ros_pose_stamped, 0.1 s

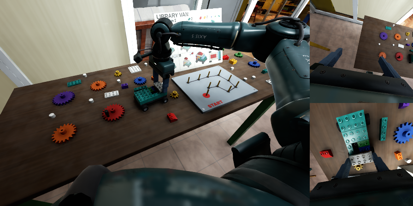R 482 -227 70, 0 0 -100, 100 9 0, 63. L 369 402 340, 56 1 -83, 0 -100 -1, 110. Base. Head -24 46. Camera 103 -33 398, 64 -28 -72, -41 -91 0
right_pose: {position: {x: 0.4821, y: -0.2269, z: 0.0702}, orientation: {x: 0.676, y: 0.737, z: 0.001, w: 0.001}}
right_gripper: {position: 0.0626}
left_pose: {position: {x: 0.3687, y: 0.4015, z: 0.3402}, orientation: {x: -0.956, y: 0.001, z: -0.295, w: 0.005}}
left_gripper: {position: 0.1100}
base: {forward: 0.0000, left: 0.0000, turn_left: 0.000}
head: {pan: -0.420, tilt: 0.800}

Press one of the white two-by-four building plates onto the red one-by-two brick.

right_pose: {position: {x: 0.4807, y: -0.2274, z: 0.0672}, orientation: {x: 0.675, y: 0.738, z: 0.001, w: 0.001}}
right_gripper: {position: 0.0521}
left_pose: {position: {x: 0.3686, y: 0.4014, z: 0.3402}, orientation: {x: -0.956, y: 0.001, z: -0.295, w: 0.005}}
base: {forward: 0.0001, left: 0.0000, turn_left: 0.000}
